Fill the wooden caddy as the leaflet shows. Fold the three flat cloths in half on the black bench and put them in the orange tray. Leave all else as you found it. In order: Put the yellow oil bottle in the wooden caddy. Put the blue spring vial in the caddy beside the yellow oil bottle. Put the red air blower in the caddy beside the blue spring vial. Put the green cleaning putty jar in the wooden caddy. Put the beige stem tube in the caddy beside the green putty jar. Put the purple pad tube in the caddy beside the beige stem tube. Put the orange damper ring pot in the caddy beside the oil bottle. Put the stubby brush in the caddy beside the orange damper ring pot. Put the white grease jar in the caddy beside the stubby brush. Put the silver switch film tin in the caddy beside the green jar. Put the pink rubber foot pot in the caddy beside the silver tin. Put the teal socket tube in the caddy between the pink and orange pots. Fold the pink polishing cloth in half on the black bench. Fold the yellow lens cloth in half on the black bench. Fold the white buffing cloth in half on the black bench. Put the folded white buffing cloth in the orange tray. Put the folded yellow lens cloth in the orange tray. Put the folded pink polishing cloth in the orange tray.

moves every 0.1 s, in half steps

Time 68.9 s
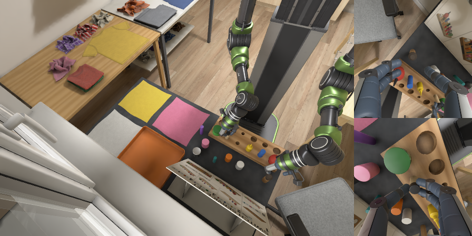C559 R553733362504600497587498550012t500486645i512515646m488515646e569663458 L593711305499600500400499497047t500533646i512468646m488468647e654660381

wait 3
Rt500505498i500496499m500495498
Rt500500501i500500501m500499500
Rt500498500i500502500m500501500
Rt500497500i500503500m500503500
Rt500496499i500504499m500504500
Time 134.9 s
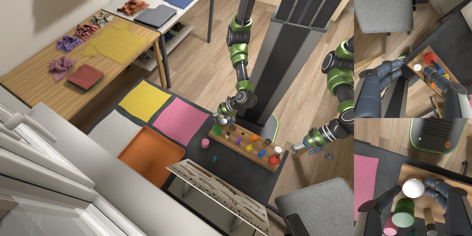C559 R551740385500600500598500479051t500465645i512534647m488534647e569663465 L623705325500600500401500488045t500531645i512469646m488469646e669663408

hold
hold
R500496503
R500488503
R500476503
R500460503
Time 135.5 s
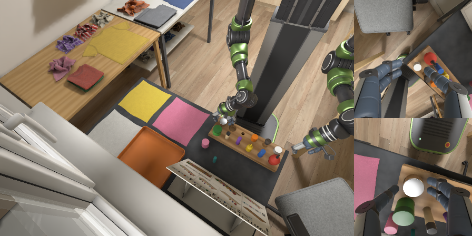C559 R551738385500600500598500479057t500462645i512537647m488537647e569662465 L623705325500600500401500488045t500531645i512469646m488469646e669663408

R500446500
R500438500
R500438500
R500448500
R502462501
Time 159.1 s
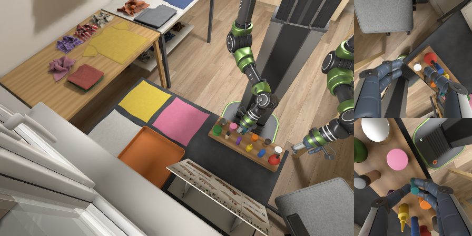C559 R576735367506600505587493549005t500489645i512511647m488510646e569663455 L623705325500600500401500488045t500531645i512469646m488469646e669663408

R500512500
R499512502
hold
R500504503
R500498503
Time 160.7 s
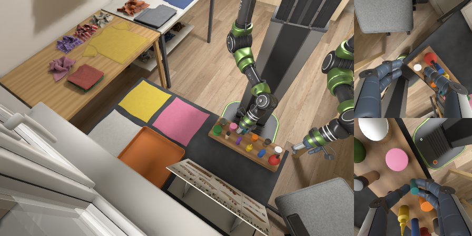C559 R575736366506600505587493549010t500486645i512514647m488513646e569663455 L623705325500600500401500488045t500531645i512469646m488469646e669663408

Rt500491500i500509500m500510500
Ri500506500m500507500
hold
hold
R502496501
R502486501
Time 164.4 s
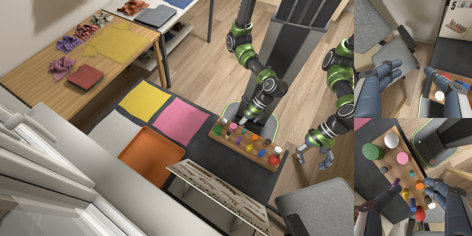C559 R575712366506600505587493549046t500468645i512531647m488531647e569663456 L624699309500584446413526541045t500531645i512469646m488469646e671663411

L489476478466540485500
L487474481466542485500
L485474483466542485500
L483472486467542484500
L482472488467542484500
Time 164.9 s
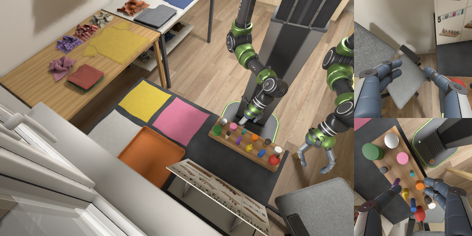C559 R575712366506600505587493549046t500468645i512531647m488531647e569663456 L621695305491570430429545554045t500531645i512469646m488469646e671662413

L480472489467542484500
L479472491467542484500
L478472495467542484500
L478474498468542482500
L476474501468542482500
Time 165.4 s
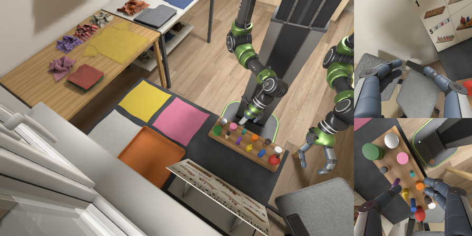C559 R575712366506600505587493549046t500468645i512531647m488531647e569663456 L617689302477556420451564559045t500531645i512469646m488469646e672662414

L476474504468542482500
L475474505470542480500
L475476508471542482500
L476478511471542482500
L476478514471542482500
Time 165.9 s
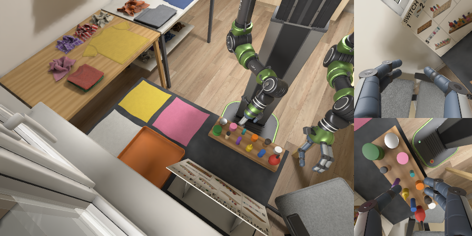C559 R575712366506600505587493549046t500468645i512531647m488531647e569663456 L612685303461544419476580555045t500531645i512469646m488469646e673662415

L475480515470542480500
L475480518471542479500
L475482521471544479500
L477484522472544477500
L477486525472544477500
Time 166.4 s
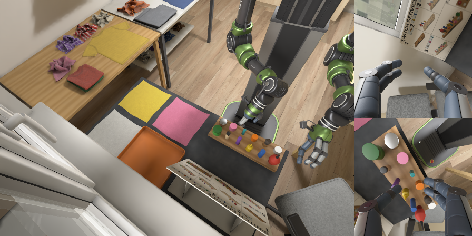C559 R575712366506600505587493549046t500468645i512531647m488531647e569663456 L606681306444535425501591542045t500531645i512469646m488469646e674662417

L479488526472544477500
L479490529474542479500
L480492530474542479500
L482494532474542479500
L484496533472544477500
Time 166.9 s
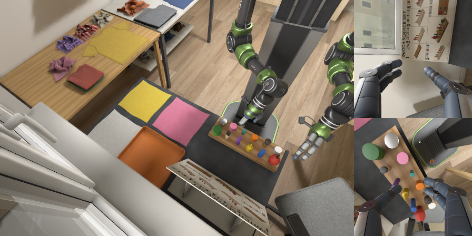C559 R575712366506600505587493549046t500468645i512531647m488531647e569663456 L602679311429533437524595522045t500531645i512469646m488469646e675661418

L486498533473544476500
L487500536473544476500
L489502535476542475500
L491504536476542475500
L494504536476542475500
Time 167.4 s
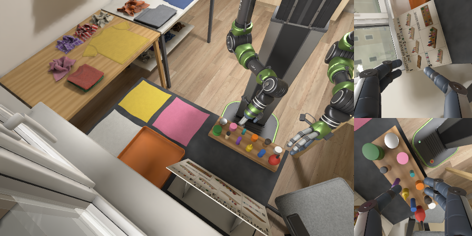C559 R575712366506600505587493549046t500468645i512531647m488531647e569663456 L599679318419535453542591497045t500531645i512469646m488469646e676661419

L495506537475544474500
L498506537475544474500
L501508537476544473500
L504510537476544473500
L505512538477542474500
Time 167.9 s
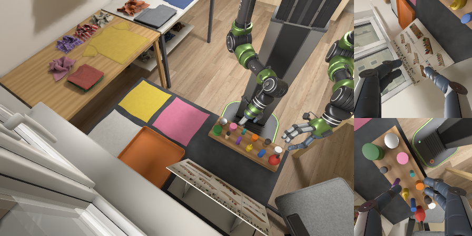C559 R575712366506600505587493549046t500468645i512531647m488531647e569663456 L599681324415543469551581472045t500531645i512469646m488469646e677661421

L508514535479542472500
L511516534479542472500
L514516534477542471500
L516516534477542471500
L519516531477542471500
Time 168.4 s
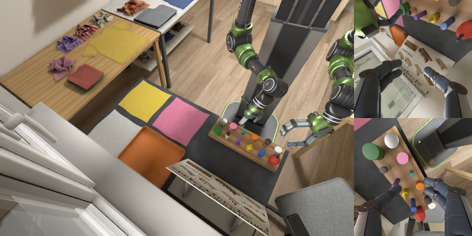C559 R575712366506600505587493549046t500468645i512531647m488531647e569663456 L601685331418556487553564444045t500531645i512469646m488469646e678660422

L522516530480544471500
L524516527480544471500
R502498501 L525516526480542471500
R506494499500494500500 L528516525478542470500
R513490497500488500500 L530516524480542468500
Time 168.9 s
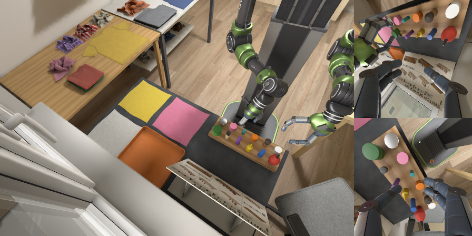C559 R576712366506600505586493550046t500468645i512531647m488531647e569663456 L605688337429570500544545423045t500531645i512469646m488469646e679660423

R522482495497480500500 L534516522480542468500
R530474491497474500500 L535516521480542468500
R536470488496468502500 L537516517480542468500
R539468487496466502500 L537514515481542466500
R540468489496466502500 L540512512481540466500
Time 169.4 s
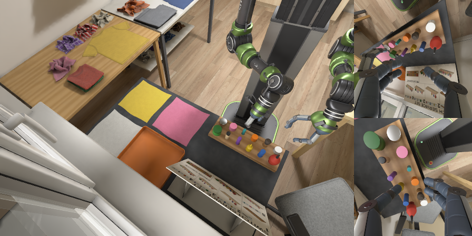C559 R581707364504600505577494564046t500468645i512531647m488531647e569663455 L612692340446584508528526408045t500531645i512469646m488469646e680659425

R539468487496466502500 L541510510481540466500
R539466487497466500500 L543508507482540468500
R539468487497464500500 L545506505484540466500
R540466489497464500500 L544506502484540466500
R540468489496464502500 L546504501482540465500
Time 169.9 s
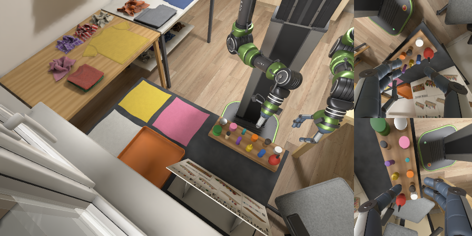C559 R588701362502600503561496579046t500468645i512531647m488531647e569663454 L621694341468594509507511401045t500531645i512469646m488469646e681659425

R539468487496466502500 L547502499482540465500
R537468489496466502500 L545500498482540465500
R536470488496468502500 L542498496485538467500
R533472491497470500500 L538496495486532470500
R526478493497476500500 L529494496489526476500
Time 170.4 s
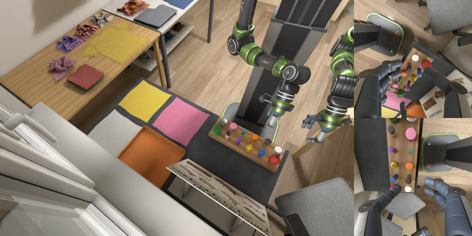C559 R595696359500600501542499591046t500468645i512531647m488531647e570663451 L630694340491600503483502402045t500531645i512469646m488469646e683658427

R519482495497482500500 L524494496492520481500
R513488497
R507494501500494500500
hold
hold
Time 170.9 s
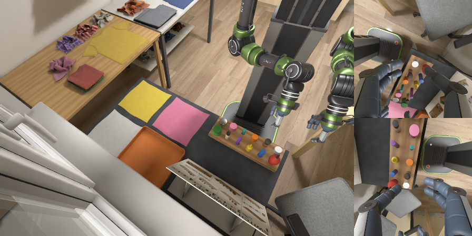C559 R598694358500600501534499594046t500468645i512531647m488531647e571663450 L633694340500600500474500403045t500531645i512469646m488469646e683658427

L499500502498500499500
hold
hold
R500498500
hold
B501496499
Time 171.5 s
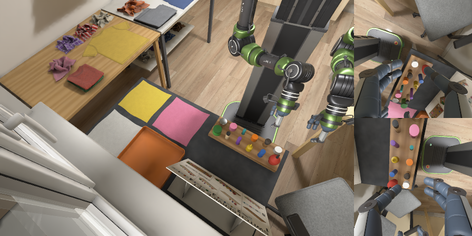C559 R598694358500600501534499594046t500468645i512531647m488531647e571663450 L633694340500600500474500403045t500531645i512469646m488469646e683658427

B502488498
B503479497
B504470496
L493496505 B506462495
B508454494
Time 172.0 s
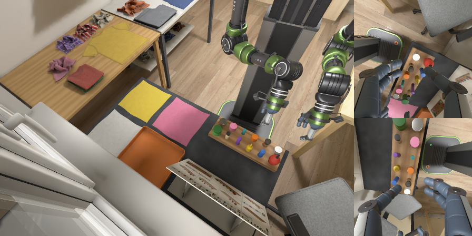C559 R586693363500600501535499594046t500468645i512531647m488531647e560663455 L621694343500600500473500404045t500531645i512469646m488469646e672658430

B508447493
R499500502 B509441492
B510436492
B511432491
B510429490
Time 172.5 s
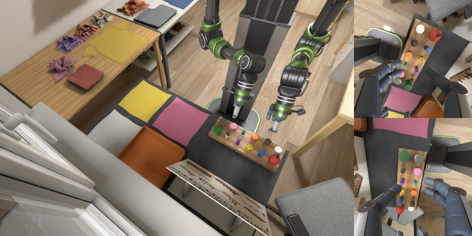C559 R554694374500600501538499593046t500468645i512531647m488531647e531663467 L589694354500600500470500404045t500531645i512469646m488469646e642658439

B510427490
B511426490
B511426490
B511428490
B510431491
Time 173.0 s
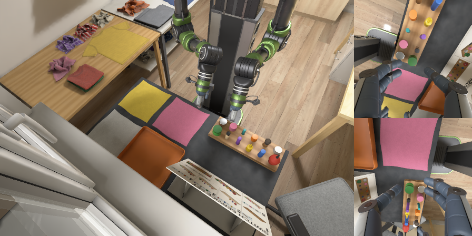C559 R516694390500600501541499591046t500468645i512531647m488531647e496663484 L549694369500600500467500406045t500531645i512469646m488469646e606658452

B510435491
B509439492
B509444493
B508451494
B507459494
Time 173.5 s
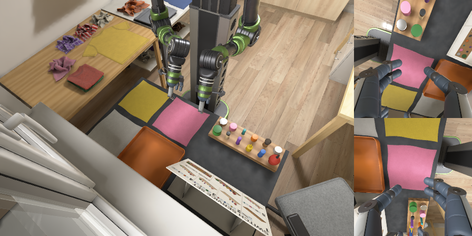C559 R487694403500600501543499590046t500468645i512531647m488531647e468663498 L521693380500600500465500406045t500531645i512469646m488469646e578658463

B505467495
B504475496
B502484498
B501492499
hold
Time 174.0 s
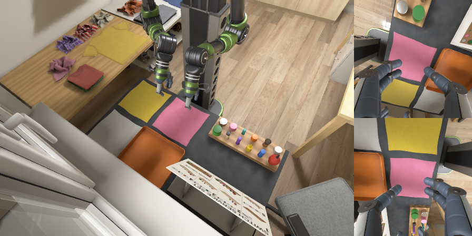C559 R473694409500600501545499589046t500468645i512531647m488531647e458663503 L506693387501600500463500407045t500531645i512469646m488469646e567658467

hold
hold
hold
hold
hold
